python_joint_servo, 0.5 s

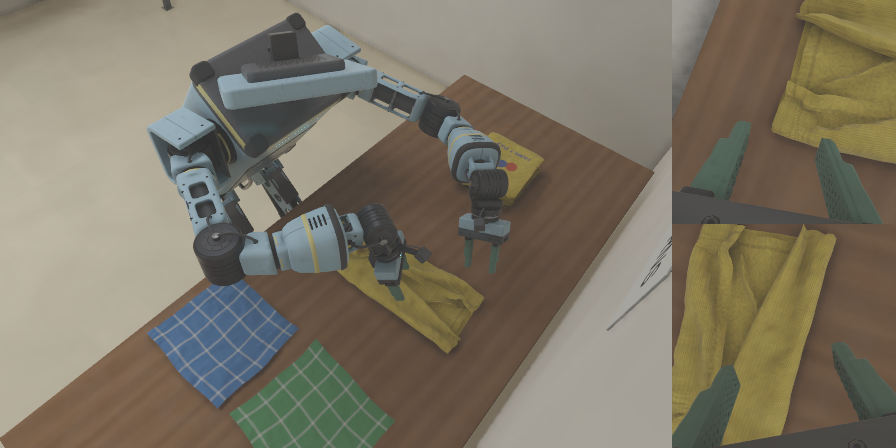R joints 132 31 -90 89 89 -74 29, 626 -109 932, 31 22 -93, 50 -86 -4, 73. L joints 115 21 -70 64 -102 67 -46, 731 88 888, 40 -39 -83, -92 -14 -37, 52. Torso joints 315. Base. Camera 879 -669 1903, -39 47 -79, 74 67 4
right.servo_j([2.304, 0.544, -1.567, 1.550, 1.555, -1.299, 0.510])
right.gripper.move(0.073)
left.servo_j([1.999, 0.361, -1.230, 1.114, -1.783, 1.174, -0.812])
left.gripper.move(0.052)
torso.move(0.315)
base.move(0.000, 0.000, 0.000)

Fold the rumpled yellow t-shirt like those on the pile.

right.servo_j([2.161, 0.497, -1.548, 1.322, 1.510, -1.071, 0.206])
right.gripper.move(0.061)
left.servo_j([1.929, 0.333, -1.201, 1.050, -1.797, 1.088, -0.543])
torso.move(0.319)
